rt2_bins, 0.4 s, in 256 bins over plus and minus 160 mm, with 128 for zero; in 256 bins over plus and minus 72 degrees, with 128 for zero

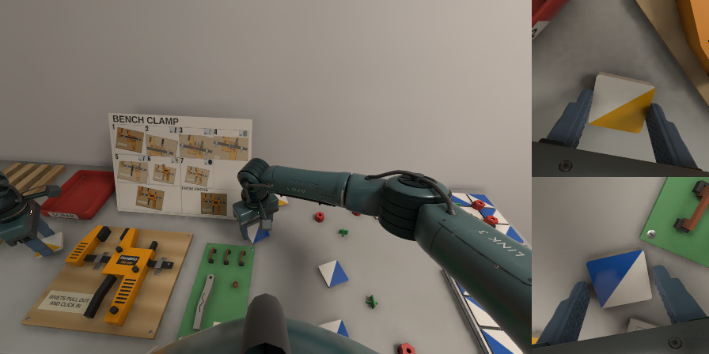R 492 25 22, 0 0 -100, -50 86 1, 66. L 443 579 38, -1 0 -100, -85 -53 1, 55. Base. Head 0 42. Camera 113 0 573, 74 0 -67, 0 -100 0

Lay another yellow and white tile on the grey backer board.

0 128 128 125 128 127 129 103 128 128 128 128 128 128 150 128 128 128 128 128
